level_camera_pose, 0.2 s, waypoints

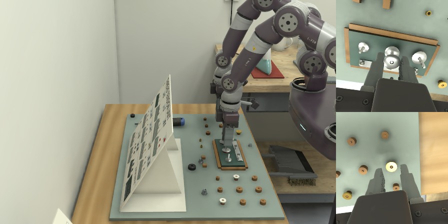R 218 721 1485, 0 100 0, -2 0 100, 30. L 210 707 1214, -1 100 0, -2 0 100, 29. Base. Camera 781, 0 44 90, 100 0 0
R554680621500600500498500600030 L553677554499600500498500600029 B500500500

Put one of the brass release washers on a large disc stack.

R554687621500600500498500600030 L553682554499600500498500600023
